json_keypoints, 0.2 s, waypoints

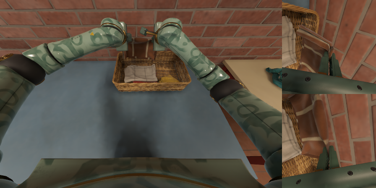R 706 -70 234, 85 16 -51, 51 1 86, 4. L 704 80 235, 85 -12 -51, 51 1 86, 5. Base. Head 0 56. Camera 162 0 500, 56 0 -83, 0 -100 0
{"right": {"points": [604.3, -89.3, 295.2, 699.8, -70.4, 224.0, 712.1, -70.1, 244.7]}, "left": {"points": [601.7, 93.9, 296.4, 710.5, 79.9, 246.1, 697.8, 79.6, 224.7]}, "base": [0.0, 0.0, 0.000], "head": [0.001, 0.978]}

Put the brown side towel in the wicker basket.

{"right": {"points": [614.3, -88.3, 266.6, 715.9, -69.4, 204.9, 724.8, -69.1, 222.8]}, "left": {"points": [611.3, 94.3, 266.7, 723.5, 79.8, 225.0, 712.9, 79.6, 203.4]}, "base": [0.1, -0.2, 0.000]}
